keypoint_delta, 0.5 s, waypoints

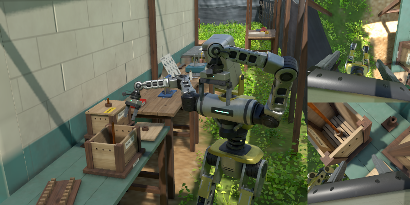R -190 693 1898, -34 89 -29, -65 0 76, 76. L 235 396 1243, 0 100 0, -79 0 61, 110. Base. Camera 906, -1 30 95, 100 5 0

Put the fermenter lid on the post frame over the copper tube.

R528575638597524588566524555 L500500500 B500500500
